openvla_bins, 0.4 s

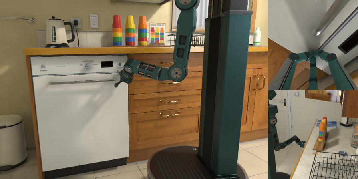R -78 -107 1354, -30 -18 94, -14 -96 -23, 0, tips 0 -8 152, 7 4 152, -7 4 152. Base. Camera 890, -1 -98 -19

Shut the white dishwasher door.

128 128 129 128 128 128 68 128 149 112 103 113 103 153 114 103 128 128 128
